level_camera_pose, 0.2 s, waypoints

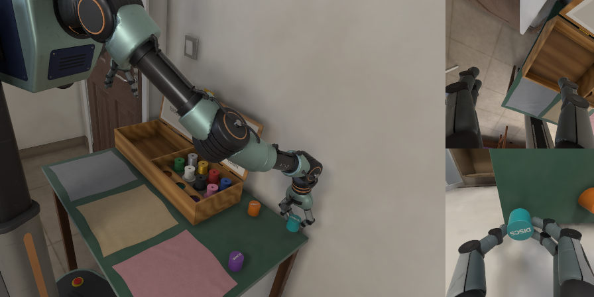R 326 656 720, 16 98 14, -67 0 74, 34, tips 0 -26 145, 12 26 146, -12 23 146. L -387 478 1245, 0 100 0, 91 0 -42, 126, tips 0 75 145, 12 -74 147, -12 -74 147. Base. Camera 736, 6 50 86, 99 -13 0
R582664430516598514433500574034t500500500i500500500m500500500 L403619561500600500591500458126t500500500i500500500m500500500 B500500500

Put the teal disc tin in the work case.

R574648433516598514433500574020t500510497i500492498m500492498
